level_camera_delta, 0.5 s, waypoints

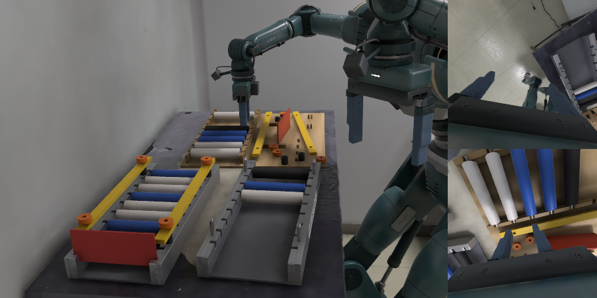R 34 481 1551, 0 100 0, 19 0 98, 41. L 218 280 740, 1 100 0, -52 0 85, 110. Base. Camera 590, -2 35 94, 100 6 0

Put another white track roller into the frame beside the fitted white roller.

R471502698500497500500 L500500500 B500500500
